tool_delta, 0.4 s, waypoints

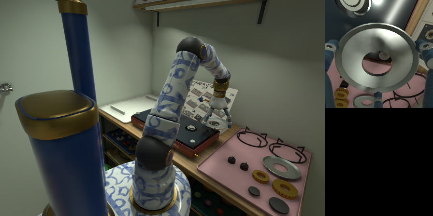R 303 403 797, 2 100 0, 84 -2 54, 139, tips 0 -81 146, 66 35 147, -67 36 147. Base. Camera 527, 2 38 92, 100 -4 0

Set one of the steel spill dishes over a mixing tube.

R648430492500501500485t500515504i477487504m522489504
